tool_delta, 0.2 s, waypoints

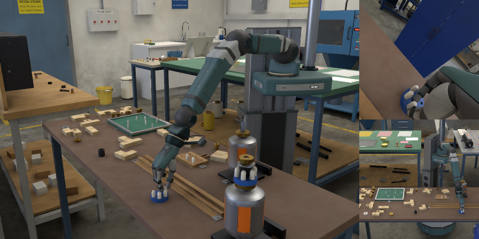R -59 532 991, -1 100 0, -72 -1 -70, 5, tips 16 32 124, 16 60 125, 7 45 62. Base. Camera 569, -1 29 96, 100 2 0

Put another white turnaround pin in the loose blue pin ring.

R500500500500500500502t500498500i500502500m500499502 B500500500
